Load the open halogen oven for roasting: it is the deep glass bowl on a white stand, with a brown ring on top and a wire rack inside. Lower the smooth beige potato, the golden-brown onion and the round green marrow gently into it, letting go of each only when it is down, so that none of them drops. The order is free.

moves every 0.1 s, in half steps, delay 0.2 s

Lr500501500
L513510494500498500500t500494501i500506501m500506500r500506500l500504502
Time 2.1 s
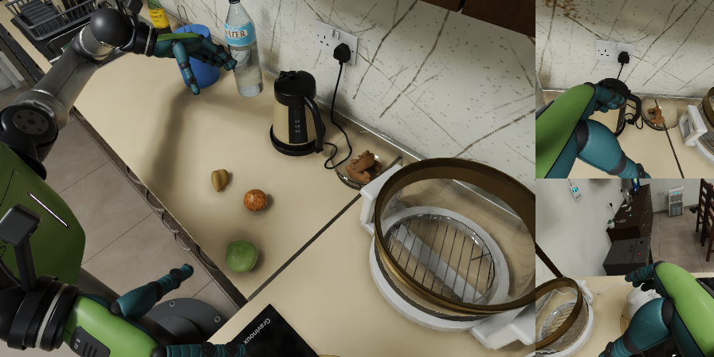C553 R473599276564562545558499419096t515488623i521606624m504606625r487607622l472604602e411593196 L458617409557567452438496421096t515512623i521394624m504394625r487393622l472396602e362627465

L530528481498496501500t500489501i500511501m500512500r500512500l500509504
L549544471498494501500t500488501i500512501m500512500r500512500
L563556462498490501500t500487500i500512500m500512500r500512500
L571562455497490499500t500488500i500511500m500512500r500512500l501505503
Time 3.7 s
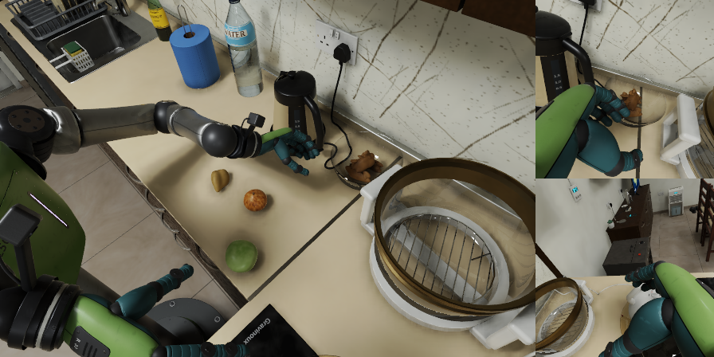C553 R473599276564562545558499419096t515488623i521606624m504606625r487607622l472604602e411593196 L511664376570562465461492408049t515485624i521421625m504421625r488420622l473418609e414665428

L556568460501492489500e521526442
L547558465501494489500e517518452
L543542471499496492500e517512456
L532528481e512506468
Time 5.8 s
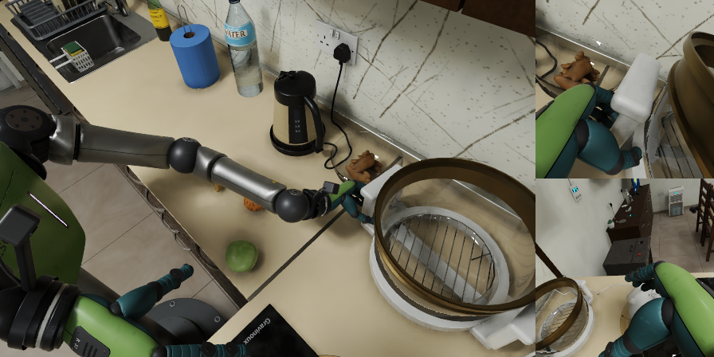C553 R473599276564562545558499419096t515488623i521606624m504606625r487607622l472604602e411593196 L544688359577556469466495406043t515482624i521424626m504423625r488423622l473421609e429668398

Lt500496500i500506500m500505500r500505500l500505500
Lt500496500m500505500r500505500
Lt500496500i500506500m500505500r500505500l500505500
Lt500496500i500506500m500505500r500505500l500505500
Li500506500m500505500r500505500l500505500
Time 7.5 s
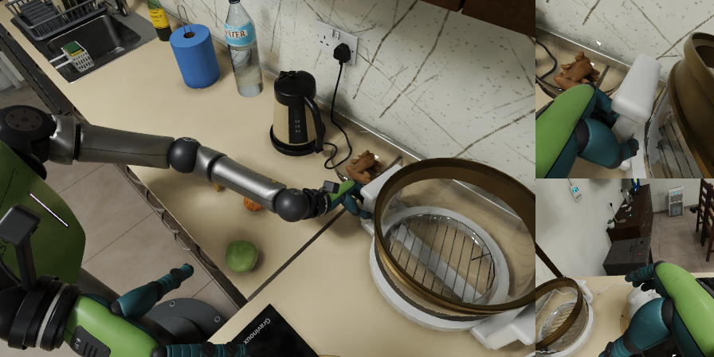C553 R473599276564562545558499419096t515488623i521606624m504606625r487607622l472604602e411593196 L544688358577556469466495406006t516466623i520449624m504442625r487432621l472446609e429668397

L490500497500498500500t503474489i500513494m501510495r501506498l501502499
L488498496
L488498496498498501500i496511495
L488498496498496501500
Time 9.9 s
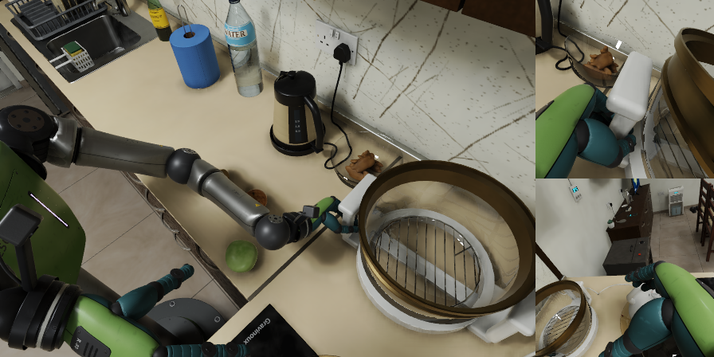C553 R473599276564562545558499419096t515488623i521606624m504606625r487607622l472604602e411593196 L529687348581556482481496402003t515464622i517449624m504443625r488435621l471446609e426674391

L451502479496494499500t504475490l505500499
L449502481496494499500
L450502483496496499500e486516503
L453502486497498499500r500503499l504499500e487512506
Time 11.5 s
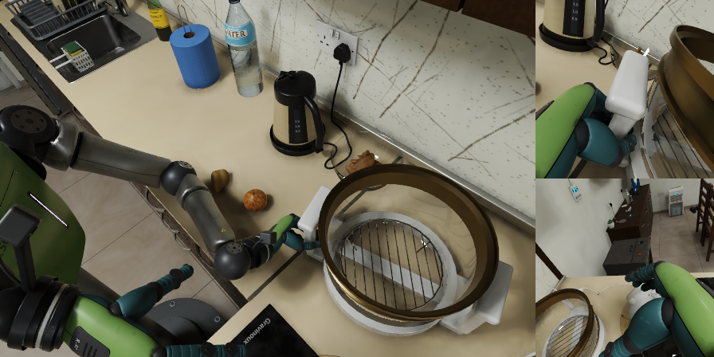C553 R473599276564562545558499419096t515488623i521606624m504606625r487607622l472604602e411593196 L509687342582557491491498400003t515464622i517449624m504443624r487436620l472444608e421680388

Lt501491497i502506498m500504498r500501500l501500500
Lt501500500i501500500m500499500r500499500l500499500
Lt500501500i500499500
Lt500501500i499498500m500498500r500498500l499498500
Lt500501500i499498500m500498500r500497500l500497500
Lt500504500i499495500m500495500r500495500l500495500
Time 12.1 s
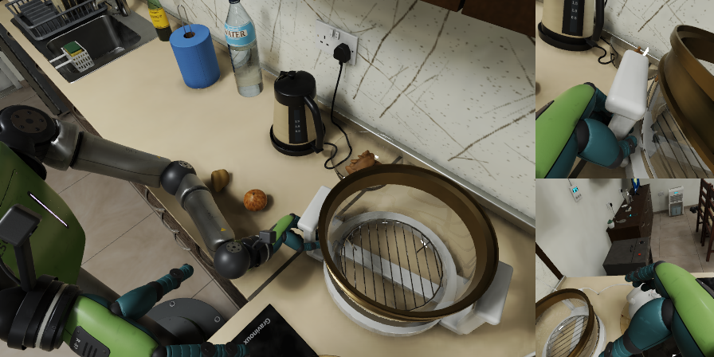C553 R473599276564562545558499419096t515488623i521606624m504606625r487607622l472604602e411593196 L509687341582556490491497400007t515467623i517447624m504441625r487434621l471443608e421680389

Lt500513501i500486500m500489500r500489501l501488501
Lt500518502i502481501m500486501r500487501l501485501
Lt500516501i501482501m500489500r500486501l500485501
Lt500508501i503486501m500490500r500493500l501489500
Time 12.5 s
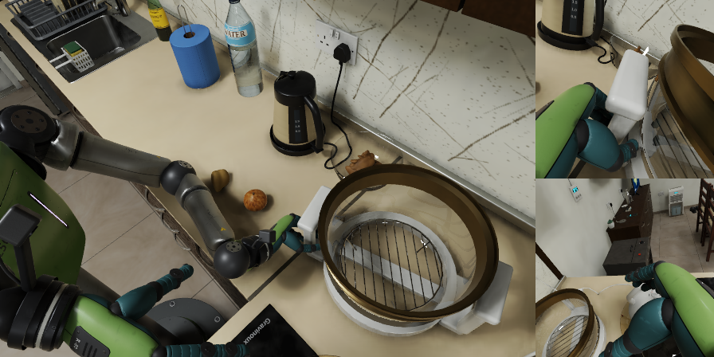C553 R473599276564562545558499419096t515488623i521606624m504606625r487607622l472604602e411593196 L509687341582556490491496401030t515477624i517435624m504430625r487423621l471431609e421680389

Lm500494500r500498500l501492500
Li503496500r500502500
Lr500504500
Ll500499500
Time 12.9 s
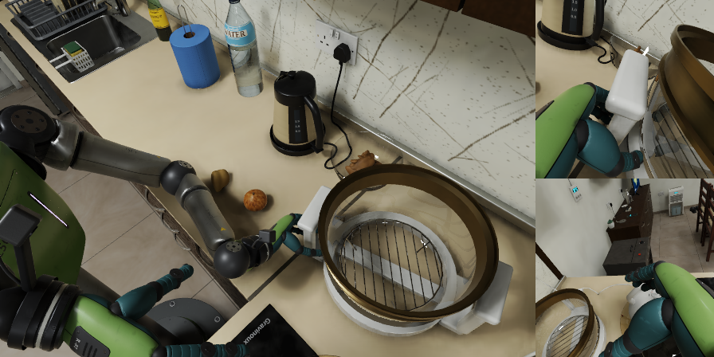C553 R473599276564562545558499419096t515488623i521606624m504606625r487607622l472604602e411593196 L509687341582556490491496401050t515486625i521421625m504421625r487419622l473419609e421680389

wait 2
L478494503496506501500
L454488507496512501500
L446484514497518505500
L452482521497522510500e479502562
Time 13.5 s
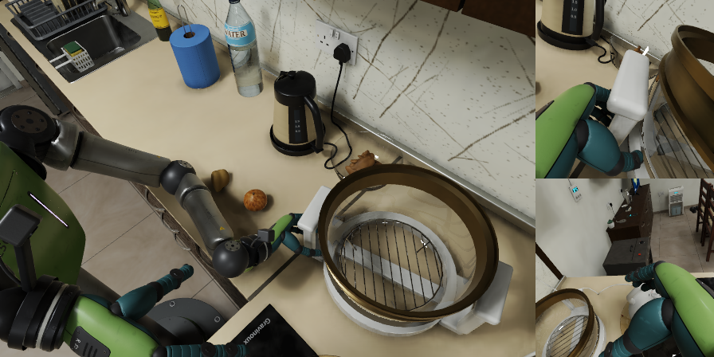C553 R473599276564562545558499419096t515488623i521606624m504606625r487607622l472604602e411593196 L505686342582556487488495401050t515486625i521421625m504421625r487420622l472418609e418682393

L469484525498526513500
L484486529498528518500t500503500i500497500m500497500r500497500l500497500
L492488532498530520500t500509500i500492500m500491500r500492500l500491499
L494486534500532519500t500514500i500487500m500486500r500486500l501490499
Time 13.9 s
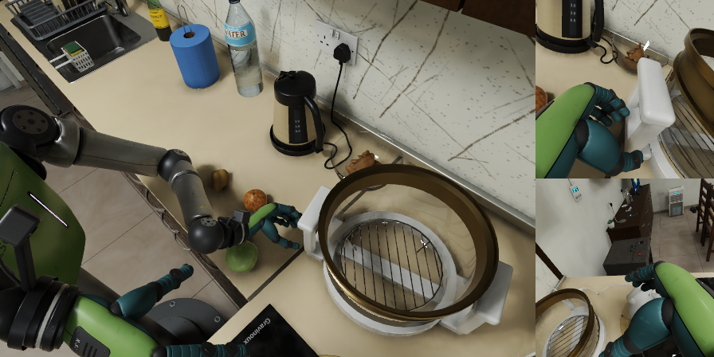C553 R473599276564562545558499419096t515488623i521606624m504606625r487607622l472604602e411593196 L496683346573562472471492405050t515486625i521421625m504421625r487420622l472418609e414681406

L495486535501532516500t500517500i500484500m500484500r500485500l501489497
L494484538503532514500t500513500i500490501m500488500r500488500l500491496e486470564
L493484541505532513500i500493500m500493500r500493500l499493497e484466565
L491484541506534511500e479466564
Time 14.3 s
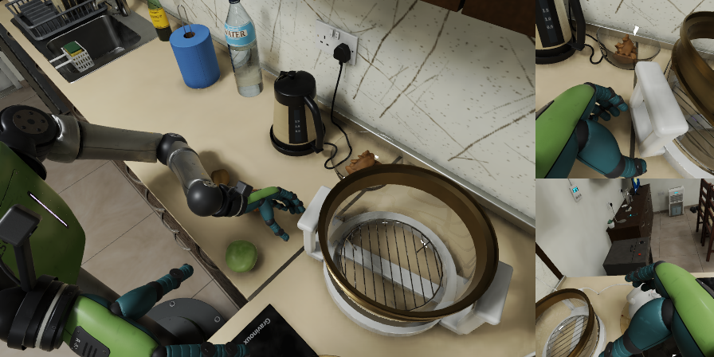C553 R473599276564562545558499419096t515488623i521606624m504606625r487607622l472604602e411593196 L494681353556571457451487414082t515502625i521405625m504405625r487405622l473406607e411676419

L487484542507534508500
L486482547508534506500
L483484550508534504500
L479484551506534500500
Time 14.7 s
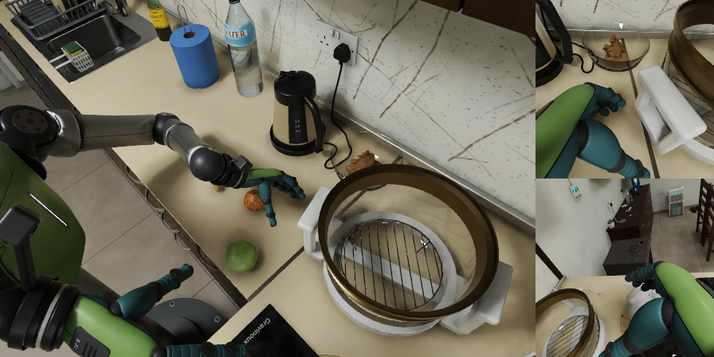C553 R473599276564562545558499419096t515488623i521606624m504606625r487607622l472604602e411593196 L491677362538577449431486429091t515506625i521401625m504400625r487400622l472400605e406669433

L476484553508534497500
L476486553509534495500
L474488553508534491500
L470490555505534490500
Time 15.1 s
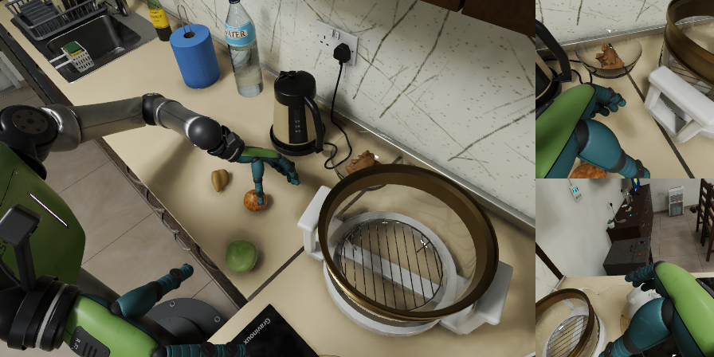C553 R473599276564562545558499419096t515488623i521606624m504606625r487607622l472604602e411593196 L486674373524580445415490448091t515506625i521400625m504400625r487400622l472400605e395661447

L468492555505534490500
L469494553505534490500
L469498551504534488500
L466502550502532487500
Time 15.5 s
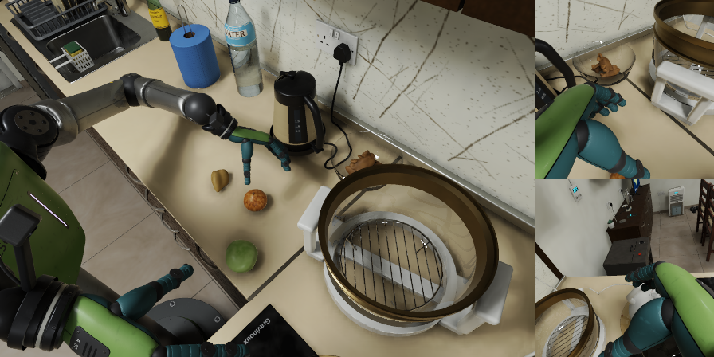C553 R473599276564562545558499419096t515488623i521606624m504606625r487607622l472604602e411593196 L479672384516581444404499472091t515506625i521400625m504400625r487400622l472400605e379651457

L468508543500530487500
L474514534500528487500
L479524520500524487500
L484530510499520492500
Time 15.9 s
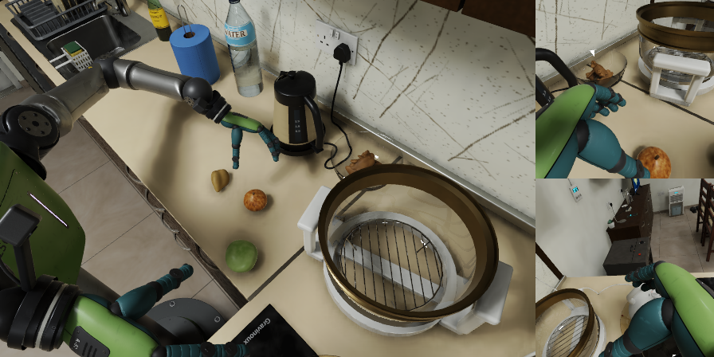C553 R473599276564562545558499419096t515488623i521606624m504606625r487607622l472604602e411593196 L472673394510580441400509495091t515506625i521400625m504400625r487400622l472400605e367640463

L491520503499512496500
hold
hold
hold
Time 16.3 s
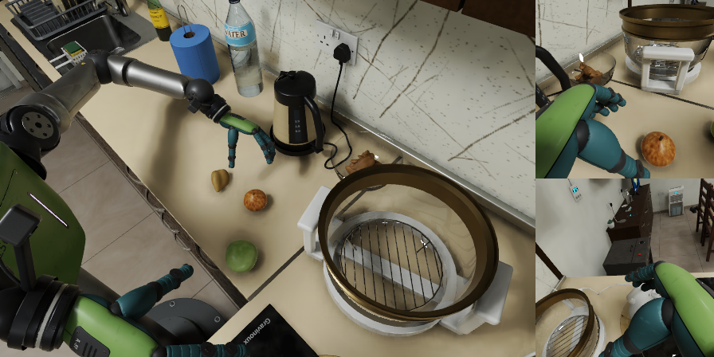C553 R473599276564562545558499419096t515488623i521606624m504606625r487607622l472604602e411593196 L469678396507579440401514507091t515506625i521400625m504400625r487400622l472400605e365639463

L501528478
L501554460501502502500e522532490
L502564451
L503564453501502502500t500499500i500503500m500503500r500502500l500502501
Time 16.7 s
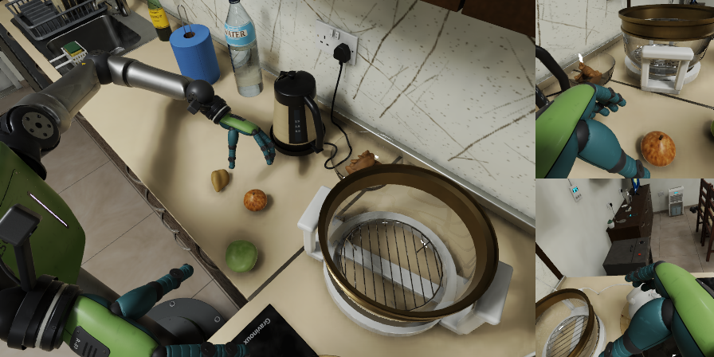C553 R473599276564562545558499419096t515488623i521606624m504606625r487607622l472604602e411593196 L469683392506580440401513508091t515506625i521400625m504400625r487400622l472400605e367643462

L501560453i500501500m500501500r500503500
L502552457499498498500t500494501i500504501m500502500r500505500l500504502
L501542466t500497500i500504500m500504500r500503500
L502530476501498497500r500503500
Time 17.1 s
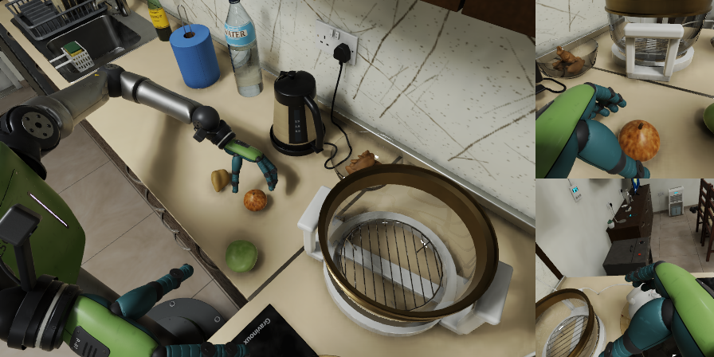C553 R473599276564562545558499419096t515488623i521606624m504606625r487607622l472604602e411593196 L469696382506580440401513508087t515504625i521402626m504402625r487403622l472402606e371653458

L502516489t500499499
Lt500500499i500499500m499500500
Lt500495500i500503500m500502500
Lt500499500i500500499m500501500
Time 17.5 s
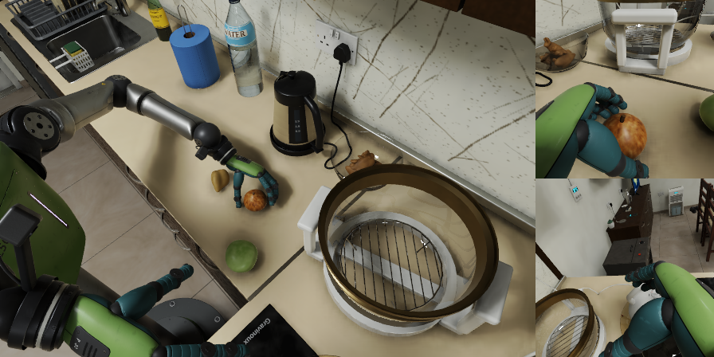C553 R473599276564562545558499419096t515488623i521606624m504606625r487607622l472604602e411593196 L470700378507580440401514507080t515501624i521406626m504406625r487406622l472404607e372657457

L500500500t500496500i500502500r500504500l501504502
Lt500499500i500501500m500502500r500502500l501502501
Lt500496500i500506500m500505500r500504500l500504501
Lt500496500i500505500r500504500l500505501
Li500505500m500505500r500504500
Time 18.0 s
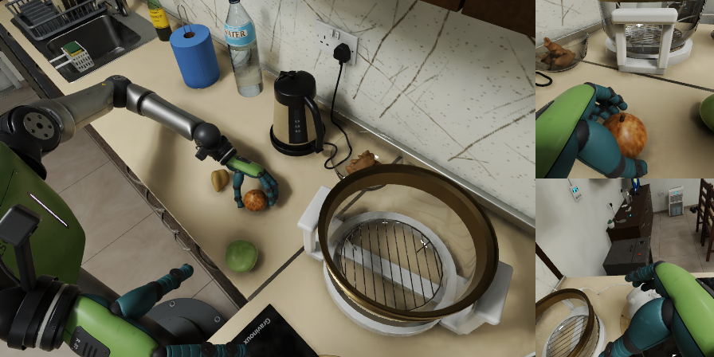C553 R473599276564562545558499419096t515488623i521606624m504606625r487607622l472604602e411593196 L470700378507580440401514507073t515497625i521410625m504409625r487409622l473408608e372657457

Lt500496500i500506500m500505500r500505500l500507501
Lt500496500m500505500r500505500l500506500
Li500505500m500505500r500505500l500506500
Lt500496500i500505500m500505500r500505500l500505500
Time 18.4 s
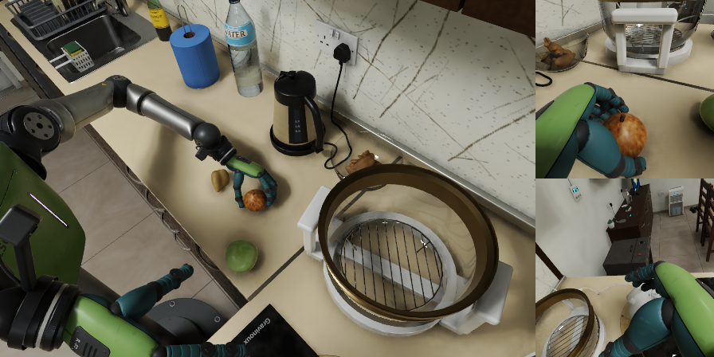C553 R473599276564562545558499419096t515488623i521606624m504606625r487607622l472604602e411593196 L470700378507580440401514507061t515492625i521417625m504415625r487415622l472416609e372657457

Lt500501500i500505500m500505500r500505500l500506500
Li500499500m500505500r500505500l500505500
Lt500496500i500501500m500501500r500505500l500501500
Lt500487500i500504500
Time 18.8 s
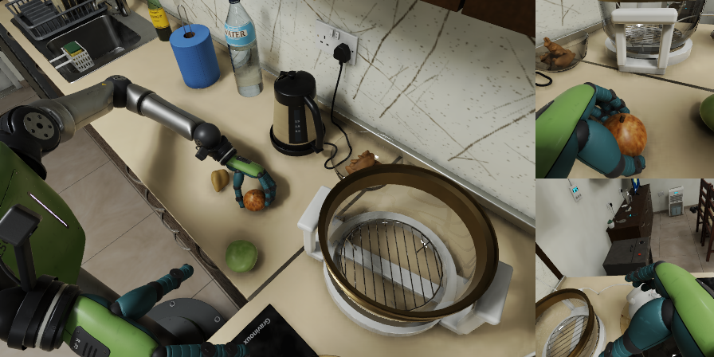C553 R473599276564562545558499419096t515488623i521606624m504606625r487607622l472604602e411593196 L470700378507580440401514507058t515493625i521420625m504421626r488422622l472424609e372657457

Lt501480498i500509499m500502499
Lm500504499
L500496500t501483498i499512499m500508499r500502500l500502500
L503490501i499513498m500510498r500503500l500503500
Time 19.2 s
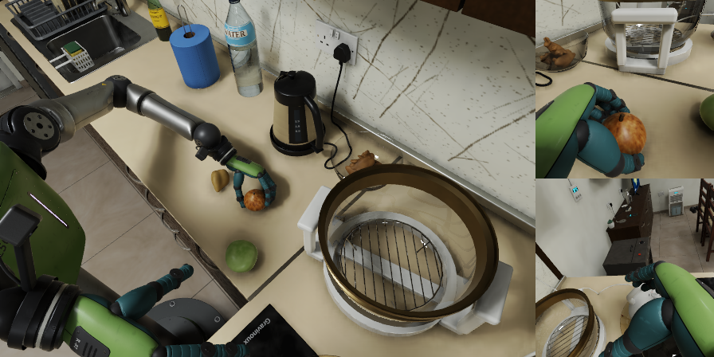C553 R473599276564562545558499419096t515488623i521606624m504606625r487607622l472604602e411593196 L470700378507580440401514507051t515486624i521420625m504419625r488424622l472422609e372657457

L504474501t501485498i499514498r500504500l500504500
L508460499503498501500i500513498
L519438494505496503500
L532418487505496503500t501482498i500511499m501507499r500503499
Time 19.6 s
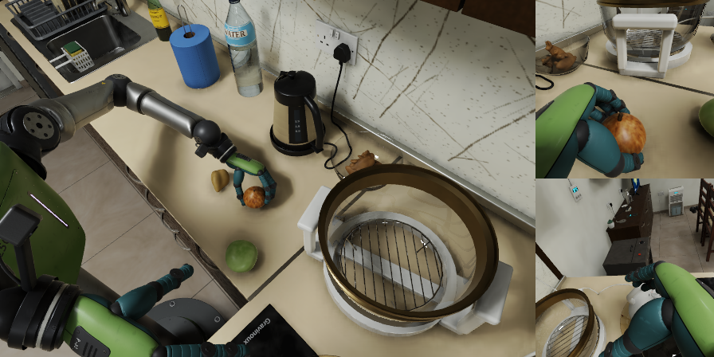C553 R473599276564562545558499419096t515488623i521606624m504606625r487607622l472604602e411593196 L471694378507581441401513506050t515487624i521423625m503422625r487428622l472426609e373656457

L540412482508496504500
L547412476510494505500
L549416471510494505500
L550416468510494505500
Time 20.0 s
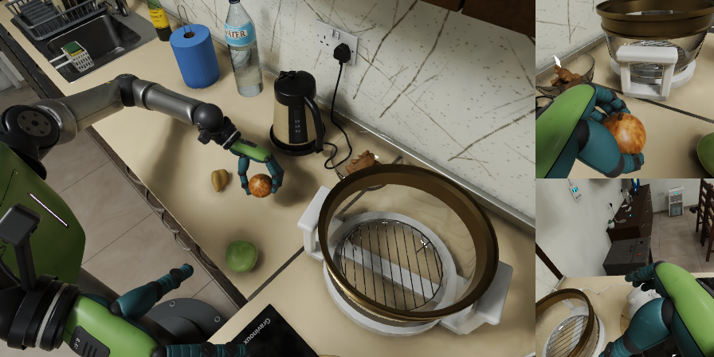C553 R473599276564562545558499419096t515488623i521606624m504606625r487607622l472604602e411593196 L479677375507584446401510504051t515488624i521422626m504421626r487428622l472426609e385656454

L552420467511492507500
L558420466513492506500
L559426463513492506500e595462449
L560426460513492506500
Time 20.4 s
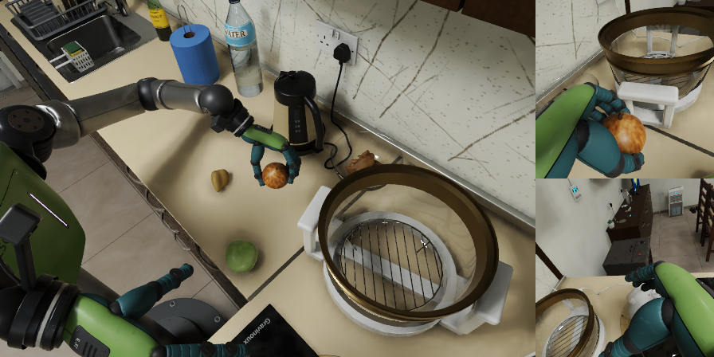C553 R473599276564562545558499419096t515488623i521606624m504606625r487607622l472604602e411593196 L492658367505589455400505498051t516488624i521422626m504421626r487428622l472426609e405653444

L564430459515492506500
L568436458515490506500
L573446454513490508500
L576460451514490510500
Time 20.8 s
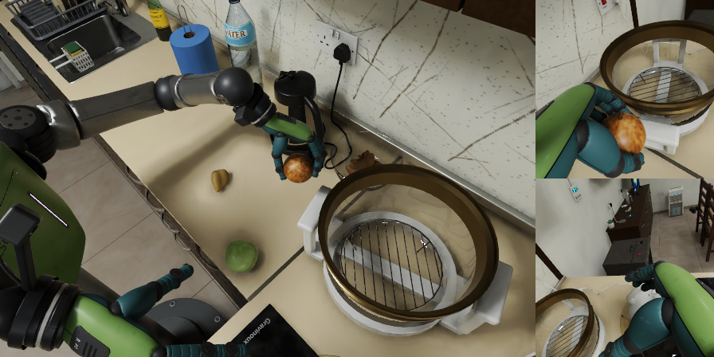C553 R473599276564562545558499419096t515488623i521606624m504606625r487607622l472604602e411593196 L507644358503593464400500492051t516488624i522422626m504421626r487428622l472426609e425642429

L579478448516490509500
L579498448517490507500
L569516455515492506500
L554526467511494507500
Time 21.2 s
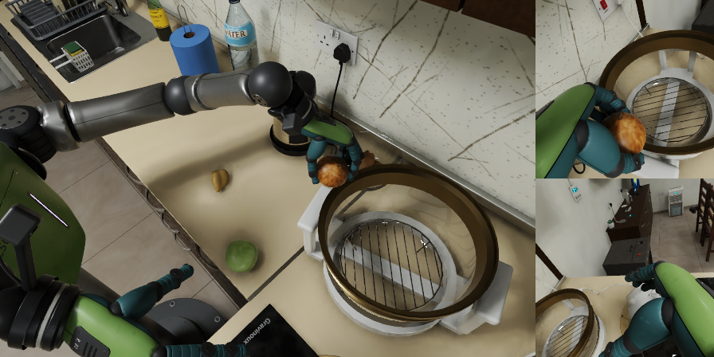C553 R473599276564562545558499419096t515488623i521606624m504606625r487607622l472604602e411593196 L523640347498597476401494485051t516488624i522422626m504421626r487428622l472426609e439630408

L530520483
L511508494502498499500
hold
hold
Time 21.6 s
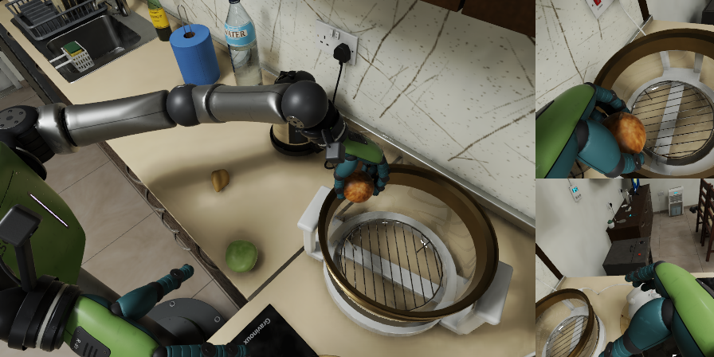C553 R473599276564562545558499419096t515488623i521606624m504606625r487607622l472604602e411593196 L529643344496598479402492482051t516488624i522422626m504421626r487428621l472426609e442626398

Lt499482497r501501500
hold
L511514494503498501500
L527540480508496504500
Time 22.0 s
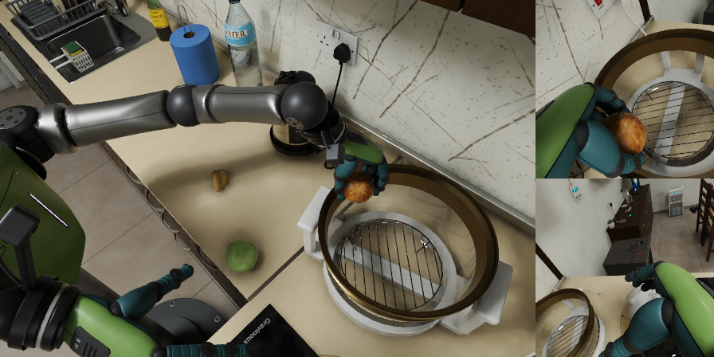C553 R473599276564562545558499419096t515488623i521606624m504606625r487607622l472604602e411593196 L529644344496598479402492482051t515488624i522422626m504421626r488427622l472426609e442627398

L537564471511496507500
L536580469513494506500
L530592475513494506500
L521598480511494507500e502506438
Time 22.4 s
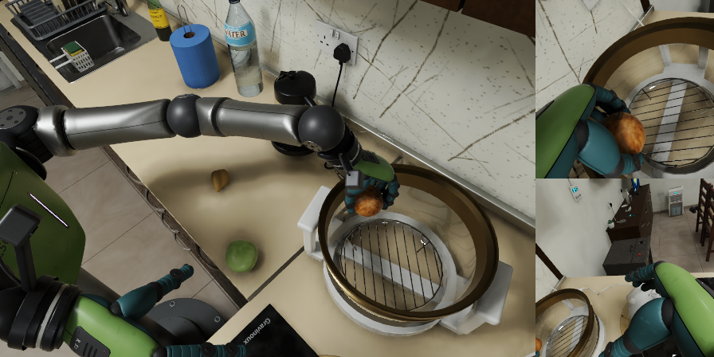C553 R473599276564562545558499419096t515488623i521606624m504606625r487607622l472604602e411593196 L536659338492599487403489478051t515488624i522422626m504421626r488427622l472426609e444627385

L513592489510494505500e500502456
L506578498507496502500t501482498i499511498e499506473
L503564501503498501500e499510485
L501550504502498499500e497512492
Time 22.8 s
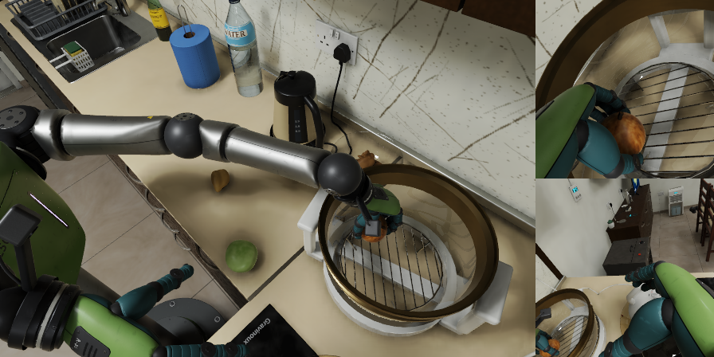C553 R473599276564562545558499419096t515488623i521606624m504606625r487607622l472604602e411593196 L538676337489599493404487474051t515488624i522422626m504421626r488427622l472426609e444629375

L501532502e499510496
L499514503
hold
L500500500
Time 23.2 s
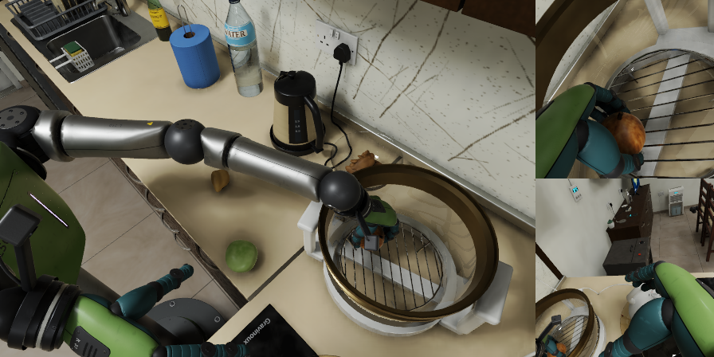C553 R473599276564562545558499419096t515488623i521606624m504606625r487607622l472604602e411593196 L538684337489599493405487473051t515488624i521422625m504421626r488427622l472426609e444631374

hold
hold
L501500502
L501502502
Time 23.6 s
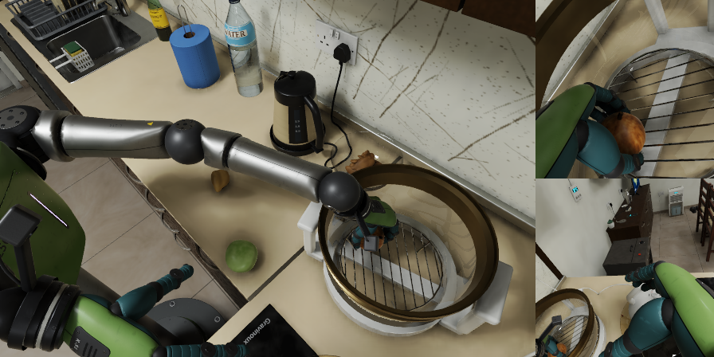C553 R473599276564562545558499419096t515488623i521606624m504606625r487607622l472604602e411593196 L538684337489599493405487473051t515488624i521422625m504421626r488427622l472426609e444631374

L500504500
hold
L500504500
L500504500
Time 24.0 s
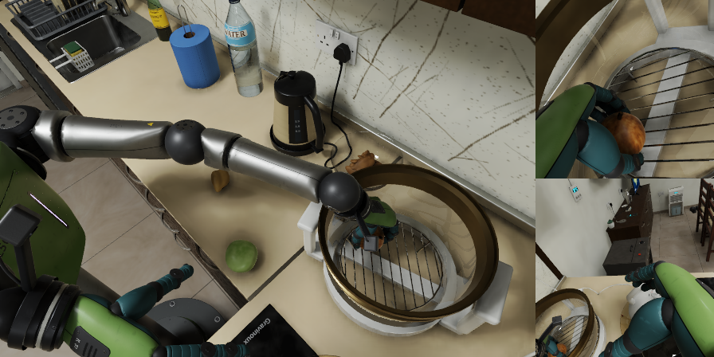C553 R473599276564562545558499419096t515488623i521606624m504606625r487607622l472604602e411593196 L539685337489599493405487473051t515488624i521422625m504421626r488427622l472426609e444631374

L500504500
L500502500
L500504500
L500504500t502482498r500502500
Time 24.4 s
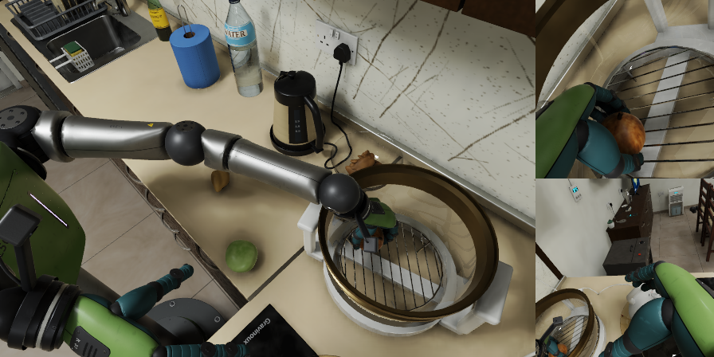C553 R473599276564562545558499419096t515488623i521606624m504606625r487607622l472604602e411593196 L539686337489599493405487473051t515488624i521422625m504421626r488427622l472426609e444632374

L500504500
L500504500
L500504500
L500504500
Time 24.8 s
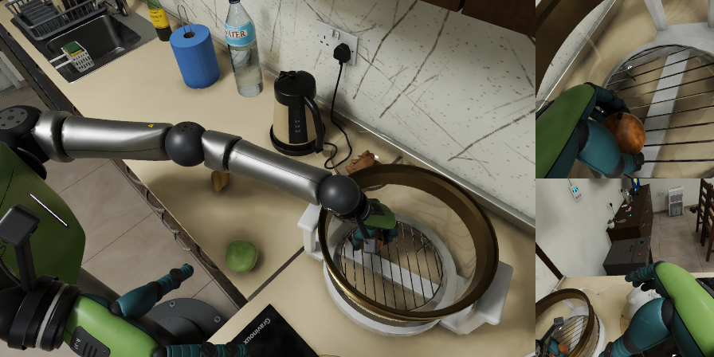C553 R473599276564562545558499419096t515488623i521606624m504606625r487607622l472604602e411593196 L539687337489599493405487473051t516488624i521422625m504421626r488428622l472426609e444632373

hold
L500504500
L500500500
hold
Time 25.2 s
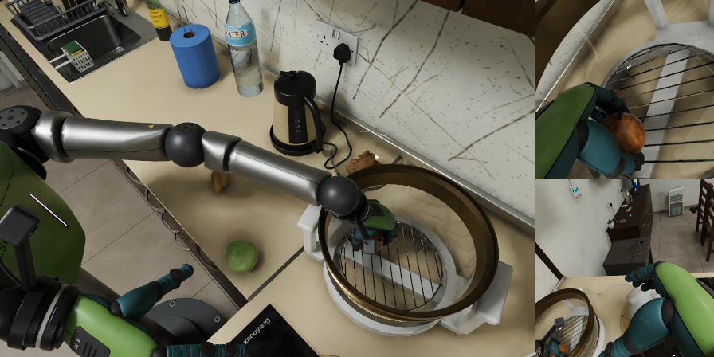C553 R473599276564562545558499419096t515488623i521606624m504606625r487607622l472604602e411593196 L539688337489599493405488473050t516488624i521423625m504421626r488428622l472426609e444633373

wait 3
Lt499482498m501507498
Lt500490499i499506499m500504499r500501500
Lt500499500i500501500m500501500r500501500
Lt500501500i500499500m500499500r500499500l500499500
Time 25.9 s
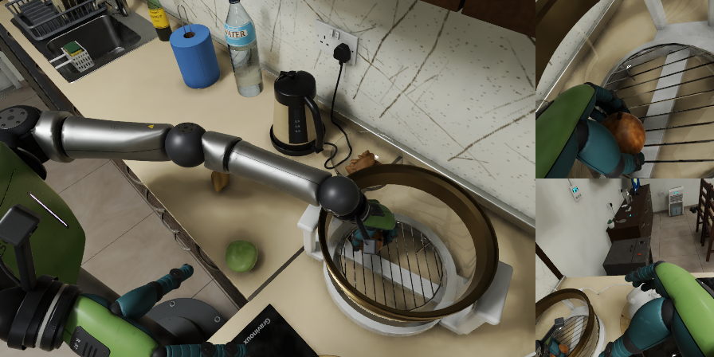C553 R473599276564562545558499419096t515488623i521606624m504606625r487607622l472604602e411593196 L539688337489599493405487473051t516488624i521422625m504421626r488428622l472426609e444633373

Lt500501500i500498500m500498500r500498500l500498500
Lt500501500i500498500m500498500r500497500l500497500
Lt500502500i500497500m500497500r500497500l500496500
Lt500507500i500492500m500492500r500489500l500488500
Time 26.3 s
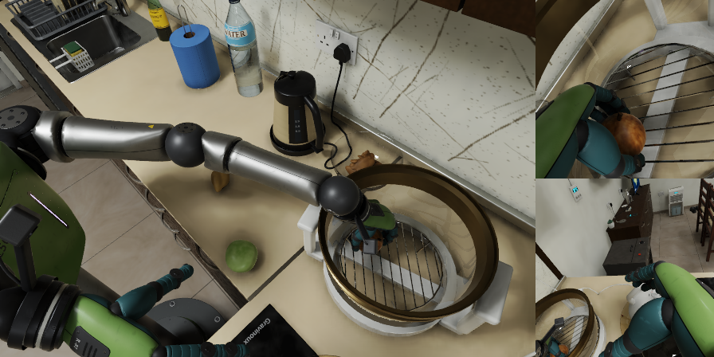C553 R473599276564562545558499419096t515488623i521606624m504606625r487607622l472604602e411593196 L539688337489599493405487473055t516490624i521420625m504419626r488426622l472425609e444633373

Lt499511500i500488500m500488500r500485500l500482498
Lt499508500r500485500
Lt499503500r500490499
hold
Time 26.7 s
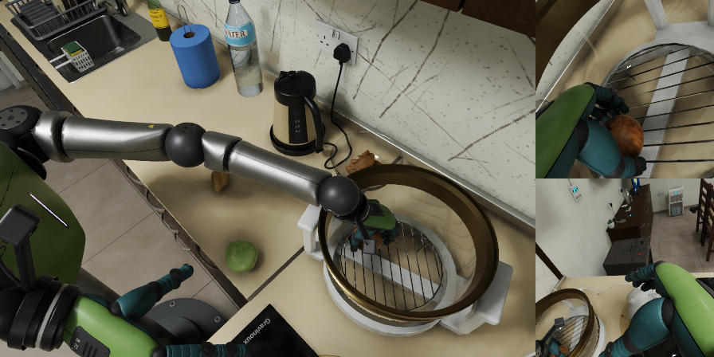C553 R473599276564562545558499419096t515488623i521606624m504606625r487607622l472604602e411593196 L539688337489599493405487473073t515498624i521410626m504410626r488414622l472409608e444633373

hold
hold
hold
L500484500
L502466499499502503500
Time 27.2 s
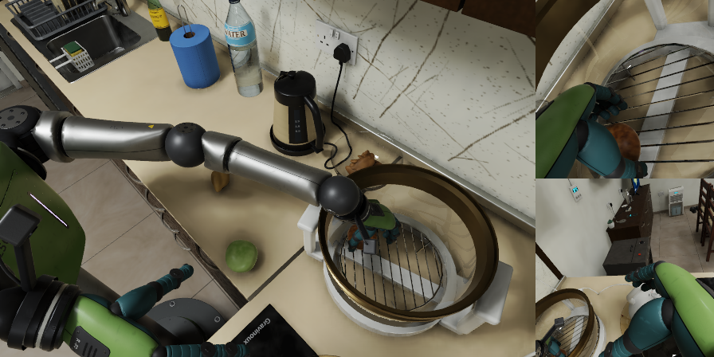C553 R473599276564562545558499419096t515488623i521606624m504606625r487607622l472604602e411593196 L539688337489599493405487473077t515499624i521408625m504407626r488407621l472406607e444632373

L504450501
L504438501498504501500t500502500i500497500m500498499r500498500l500498499
L503422503497508499500e503456514
L499408509497510499500e502446525
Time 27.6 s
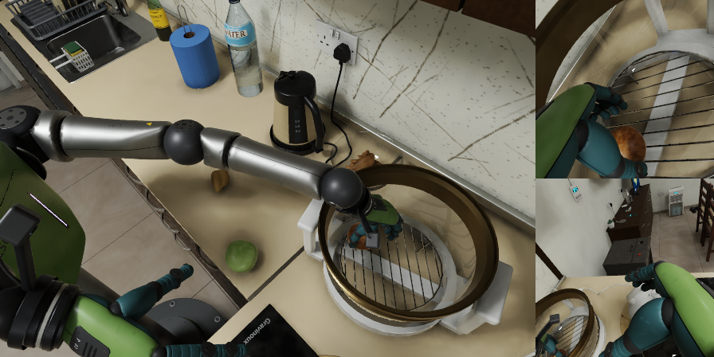C553 R473599276564562545558499419096t515488623i521606624m504606625r487607622l472604602e411593196 L539677337488599493404486475078t515500624i521407625m504406626r487406621l472405607e444627373

L489404518496510499500
L479404526494512500500
L467414539493512498500
L453424550490514497500
